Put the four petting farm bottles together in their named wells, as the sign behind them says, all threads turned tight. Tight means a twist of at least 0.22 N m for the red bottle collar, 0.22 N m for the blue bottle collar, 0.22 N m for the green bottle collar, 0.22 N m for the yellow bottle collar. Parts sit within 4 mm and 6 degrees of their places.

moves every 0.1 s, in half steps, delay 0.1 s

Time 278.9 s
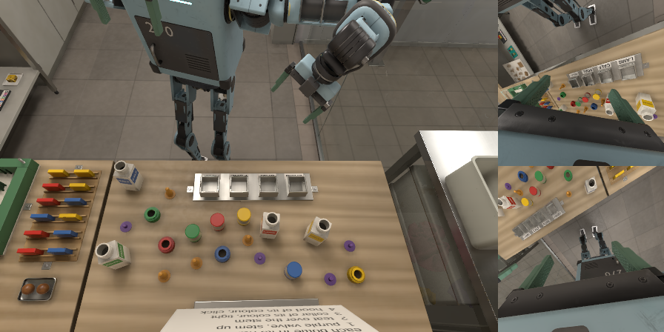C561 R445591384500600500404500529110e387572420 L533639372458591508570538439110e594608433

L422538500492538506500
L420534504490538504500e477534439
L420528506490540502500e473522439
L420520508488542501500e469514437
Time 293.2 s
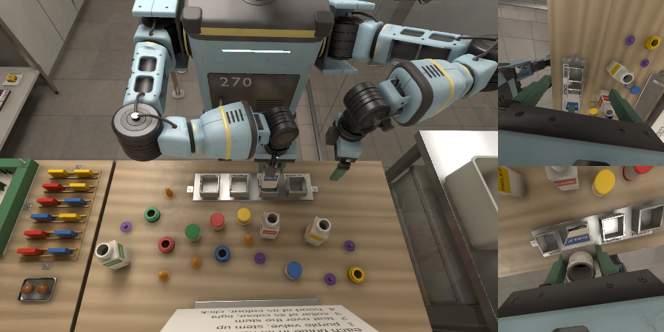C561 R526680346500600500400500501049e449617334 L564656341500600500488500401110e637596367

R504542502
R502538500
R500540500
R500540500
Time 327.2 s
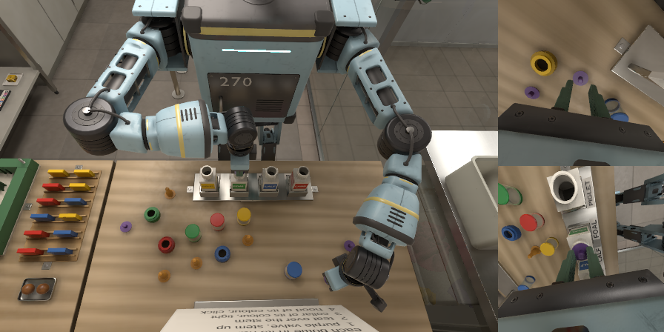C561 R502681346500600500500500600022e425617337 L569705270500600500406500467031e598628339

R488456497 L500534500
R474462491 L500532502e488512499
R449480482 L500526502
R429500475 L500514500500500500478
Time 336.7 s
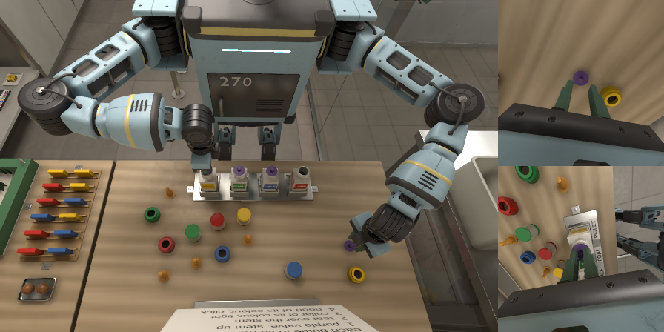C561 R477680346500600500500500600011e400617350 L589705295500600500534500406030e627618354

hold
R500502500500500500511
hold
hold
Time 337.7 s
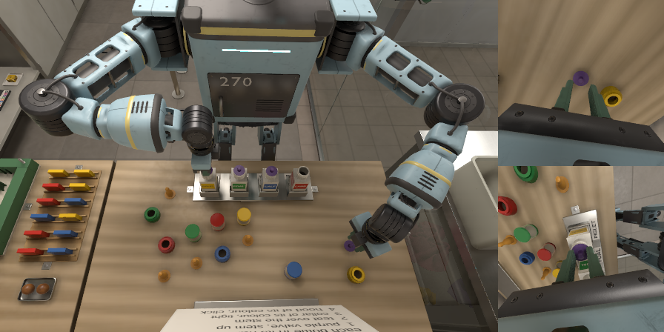C561 R477679346500600500500500600022e400617350 L589706295500600500534500406030e627618353

R497466476 L500532500
R494488456 L500524498
R491510438 L500516498500500500478
R488528422 L500508500
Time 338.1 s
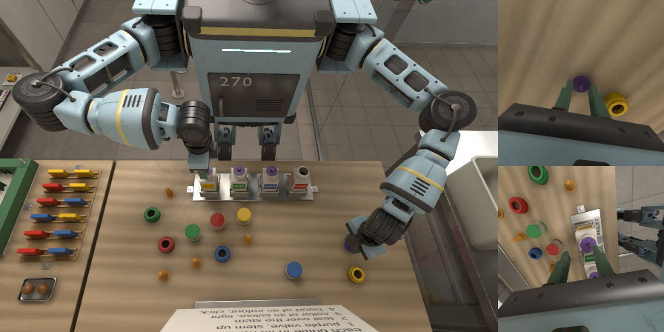C561 R476672340500600500500500600042e399614350 L589713294500600500534500406030e626622352

R488538410e512514491
R488544406
R488546406
R488546406
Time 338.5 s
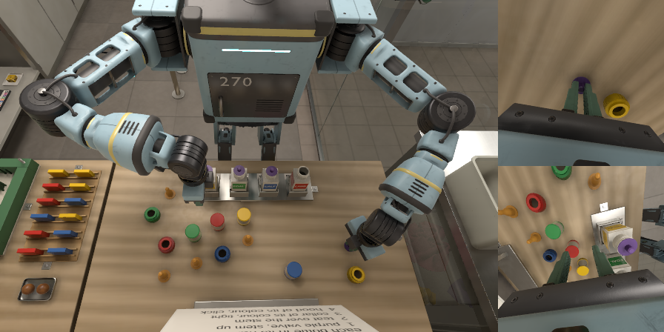C561 R474680321500600501500499600042e402617348 L589714294500600500534500406011e626623352

R488544406 L500496500
R488544408 L498480500
R488544410 L496460504
R490540420 L491440512e517464511
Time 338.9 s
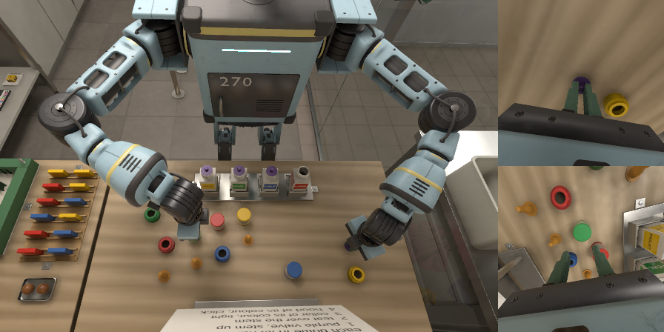C561 R471690301500600501500499600042e408623344 L589712294500600500534500406011e626622353

R491534434 L483426523e519456515
R494530454 L472424539500500500500e519456519
R497524470 L460426552e519458521
R499518486 L453438562e515466517
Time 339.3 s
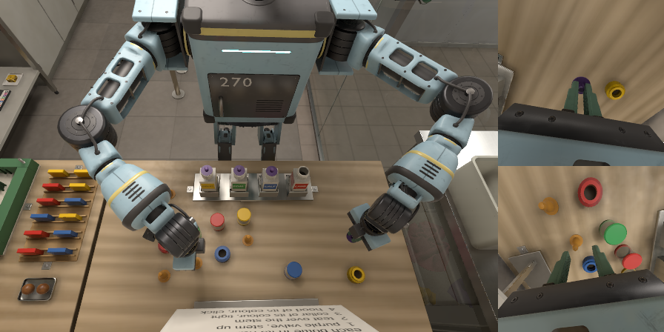C561 R470697286501600500500500600042e417627341 L585697299500600499534500406011e630613356

R500510496500500502500 L445446569e511470514
R500500498 L443452573e504472510
L442460577e500476506
L442464577e494478500
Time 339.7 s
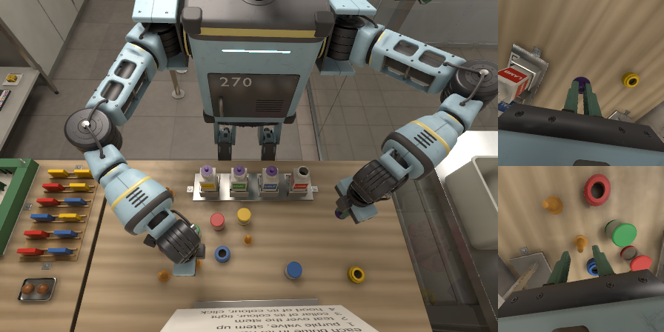C561 R470700284500600500500500600042e419629340 L574684314500600499534499406011e633606360

L440466577e490476494
L440468577e484476491
L443468573e479478487
L451472562e477476487
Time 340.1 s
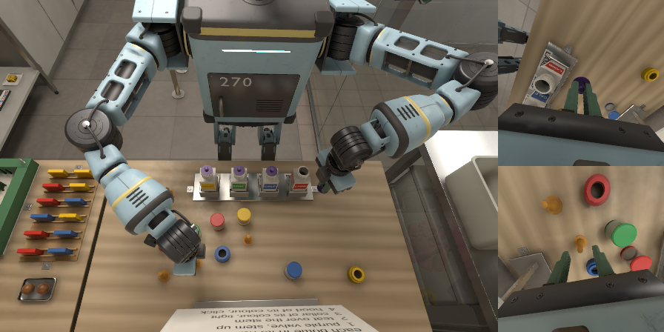C561 R469700284500600500500500600042e419629340 L561677331500600500534500406011e630601359

L460482552
L470490537
L481502525
L491506512
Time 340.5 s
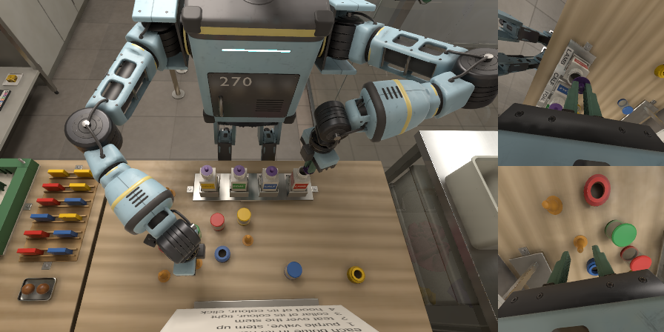C561 R469700284500600500500500600042e419629340 L552672343500600500534500406011e625597356

L496504504
hold
L500502500
hold
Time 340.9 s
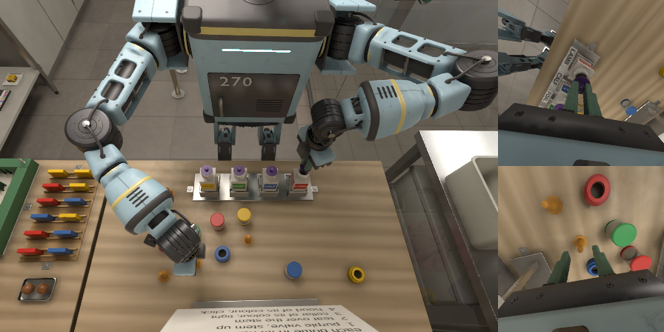C561 R470700284500600500500500600042e419629340 L550673345500600500534500406011e624597355

hold
L500512500
L500524500
L500526500
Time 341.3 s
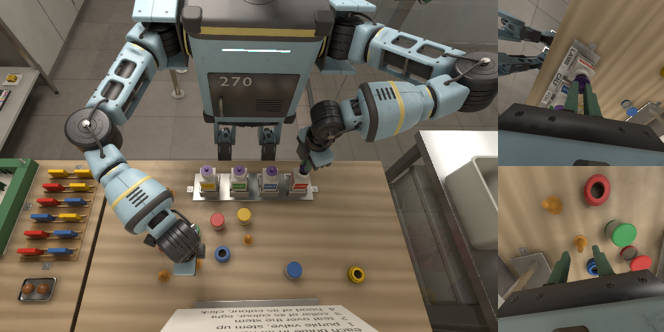C561 R470700284500600500500500600042e419629340 L550675345500600500534500406011e624598354

L500520500
L500516500
L500514500
hold
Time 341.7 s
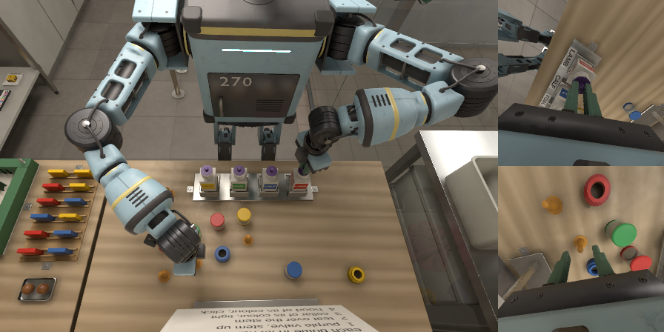C561 R470700284500600500500500600042e419629340 L550679345500600500534500406011e624600353

hold
hold
L500500500500500500511
hold
hold
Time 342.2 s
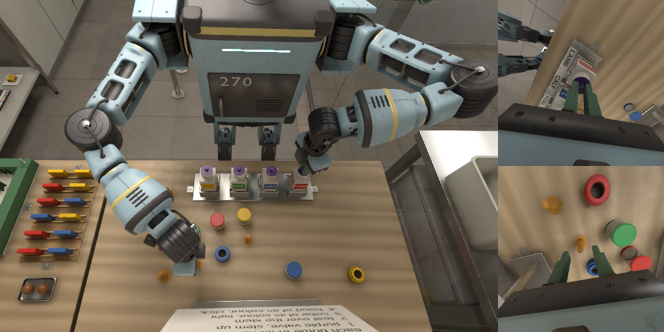C561 R470700284500600500500500600042e419629340 L550680345500600500534500406019e624601353

hold
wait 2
R502516500 L500484500
R504532498 L500466498500498500520
R504544498 L500462490500496500500
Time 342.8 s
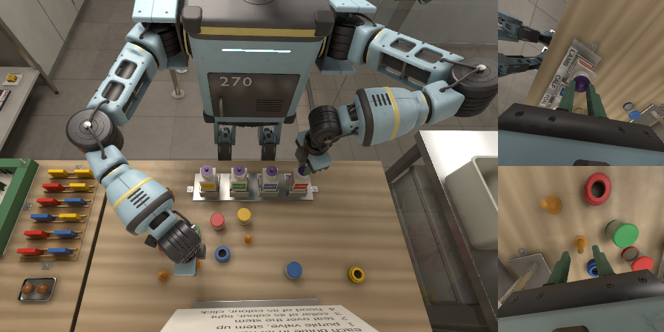C561 R470702284500600500500500600042e419629340 L550677345500600500534500406022e624600353

R502548500 L501468478500492500500e500478506
R500546500 L500484458500486500500
R498536500 L499502440500480500500
R500524498 L501520426500474500500
